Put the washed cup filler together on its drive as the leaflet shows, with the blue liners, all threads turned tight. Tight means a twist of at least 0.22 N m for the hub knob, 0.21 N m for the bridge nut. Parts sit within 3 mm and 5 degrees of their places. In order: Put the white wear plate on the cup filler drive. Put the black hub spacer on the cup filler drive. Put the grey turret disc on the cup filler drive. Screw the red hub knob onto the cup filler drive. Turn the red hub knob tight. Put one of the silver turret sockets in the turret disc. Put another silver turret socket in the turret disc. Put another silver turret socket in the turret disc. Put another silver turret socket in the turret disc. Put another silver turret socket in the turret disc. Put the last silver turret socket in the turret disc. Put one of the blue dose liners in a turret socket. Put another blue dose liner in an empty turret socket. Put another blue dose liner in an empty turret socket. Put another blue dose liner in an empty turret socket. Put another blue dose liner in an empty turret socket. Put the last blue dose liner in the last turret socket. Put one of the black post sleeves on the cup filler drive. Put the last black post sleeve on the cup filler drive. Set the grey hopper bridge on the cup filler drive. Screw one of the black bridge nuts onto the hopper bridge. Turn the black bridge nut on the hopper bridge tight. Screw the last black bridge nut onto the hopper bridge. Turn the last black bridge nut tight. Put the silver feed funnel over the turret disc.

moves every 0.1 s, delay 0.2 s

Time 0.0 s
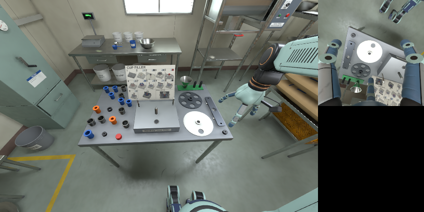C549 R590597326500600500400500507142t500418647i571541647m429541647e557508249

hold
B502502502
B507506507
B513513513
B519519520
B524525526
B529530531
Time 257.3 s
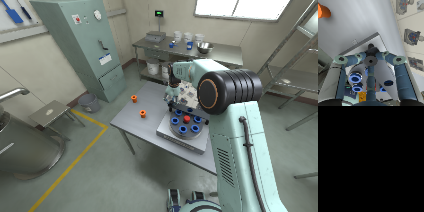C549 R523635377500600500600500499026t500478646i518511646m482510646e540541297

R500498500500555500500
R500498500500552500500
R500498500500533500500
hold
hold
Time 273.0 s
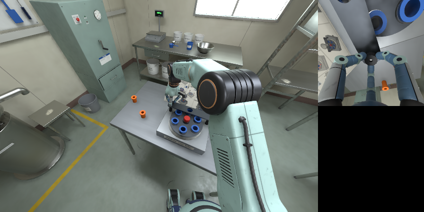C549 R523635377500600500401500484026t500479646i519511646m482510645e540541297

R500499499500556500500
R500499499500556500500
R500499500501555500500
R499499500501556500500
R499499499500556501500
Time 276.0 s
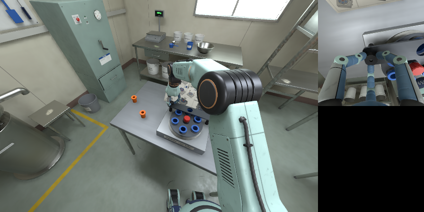C549 R523635377500600500543500410027t500479646i519511646m481510646e540541297

Rt500499500i501501500m499501500
Rt500497500i503502500m497502500
Rt500495500i504502500m496502500
hold
Rt500496500i502501500
Ri501501500m499501500
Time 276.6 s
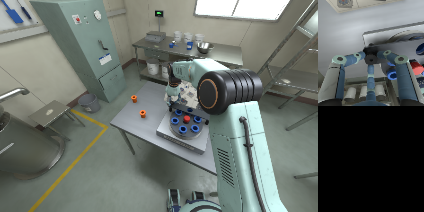C549 R523634378500600500543500410036t500474646i523513646m477512646e540540297

R500500499500496500500
R500500500500478500500m499501501
R500500500500459500500m499501501
R500500500500451500500
R500500500500448500500
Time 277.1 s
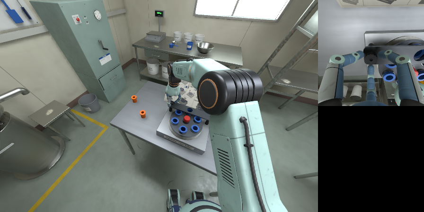C549 R523634378500600500562500421040t500472646i524514646m476513646e540540297

R500500500500448500500
R500500500500449500500
R500500500500448500500
R500500500500448500500
R500500500500448500500
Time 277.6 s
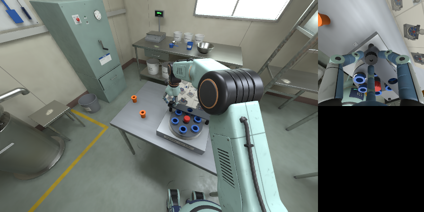C549 R523634378500600501600500506040t500472646i524514646m475514647e540540297

R500500500499448500500
R500500500499448499500
R500500500500448500500
R500500500500448500500
R501500500500449500500
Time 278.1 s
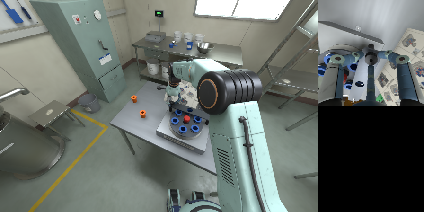C549 R523634377500600500542500591040t500472646i524514646m475514647e540541297

R500500500500448500500
R500500500500448500500
R500500500500448500500
R500500500500449500500
R500500500500449499500
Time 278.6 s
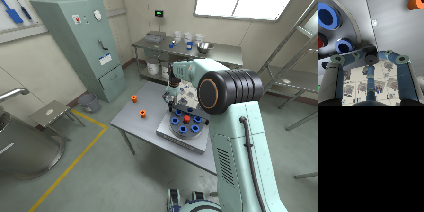C549 R523634377500600500449500586040t500472646i524514646m475514647e540540297

R500500500500448499500
R499500500500448500500
R500500500500452500500
R500500500500470500500
R500500500500489500500
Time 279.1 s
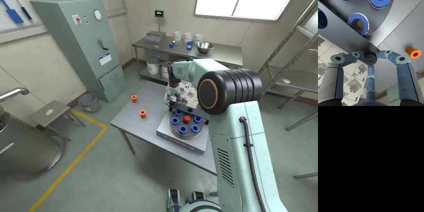C549 R523634377500600500401500517040t500472646i524514646m475514647e540540297

hold
hold
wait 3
R500501500
hold
hold
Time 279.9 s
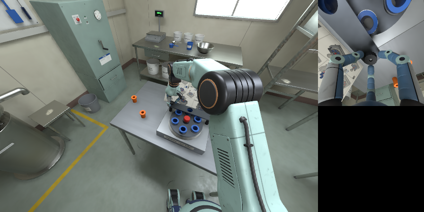C549 R523634377500600500400500499040t500472646i524514646m475514647e540540297

hold
Rt500511500i490494500m510494500
hold
Rt500503500i498499500m502499499
Rt500508496i489494494m512493494
Rt500520488i475485482m526485482
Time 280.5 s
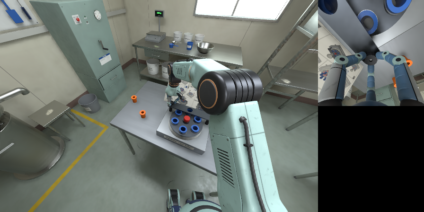C549 R523634377500600500400500499028t500478647i519511647m481511648e540541297

Rt500530481i464479470m537479470
R500499500500513500500t500530481
R500499500500535500500t500529482
R500498499500550500500i466479471
R500498499500555500500
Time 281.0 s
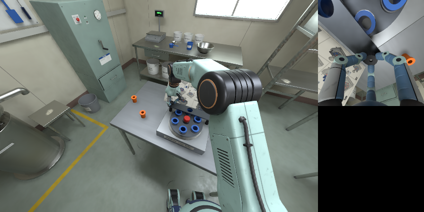C549 R523635378500600500403500523024t500480645i517511645m483510645e540541297

R500498500500555500500
R500498499500556500500
R500498499500556500500
R500498500500555500500
R500498500501556500500
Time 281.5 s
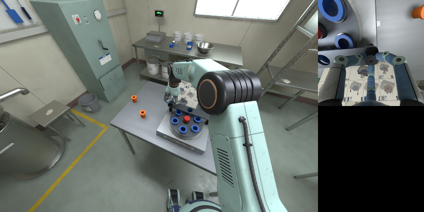C549 R523635377500600500460500592024t500480645i517511645m483510645e540541297

R500498499501556500500
R500498500500556501500
R500498500500555501500
R500498500501555500500i466478471m534479472
R500498500500555500500
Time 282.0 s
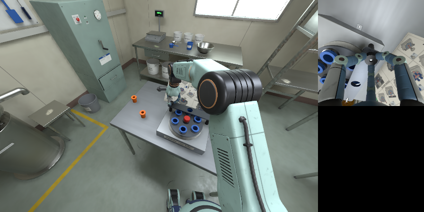C549 R523635377500600500567500574024t500480645i517511645m484510645e540541297

R500498500500556500500
R500498500500556500500
R500498500501551500500
R500498501501543500500i464480471m531477473
R500498500500535500500i463484471m529473472
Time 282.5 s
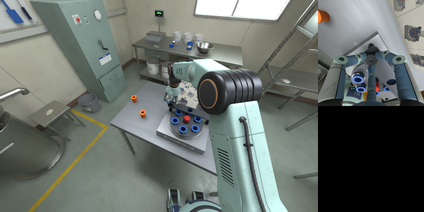C549 R523635377500600500600500492024t500480645i519508645m486512645e540541297

R500498500500528500500t500523487i467491479m522473479
R501497500500523500500i466494480m518471481
R501497500500519500500t501525485i463493476m521468477
R501498500500516500500t501528482i460492472m524466472
R500498500500513500500t501528482i460493472m523465472
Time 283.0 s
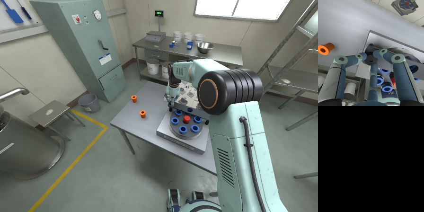C549 R523635377500600500580500440024t500480645i520502645m489516645e540540297

R500497500500508499500t501529482i460494472m523464472
R500497500500504499500t501528482i459495472m522463471
hold
Rt501528482i459496472m522461470
Rt501528482
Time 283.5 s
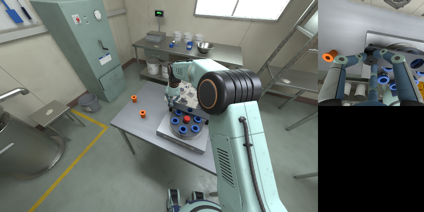C549 R523635377500600500570500429024t500480645i520503644m489516645e540541297

R500498499501506500500t501528482i459497473m522460470
R500498499501513500500t502529482i459498473m521459470
R500497499500514500500t502528483i458499473
Rt502528483m520458469
Rt502528482i458500473
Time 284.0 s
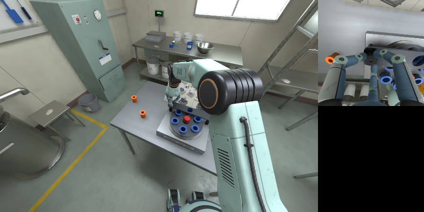C549 R523635377500600501562501422023t500480645i519503645m489516645e540540297

R500497499500502500500t502529482i457501473
Rt502529482i457501472
Rt501515492i474497487m519475483
R500497499t500499500i500499500m501500500
R500496499t500498500i502501500m499501500
Rt500497500i503503500m496502500
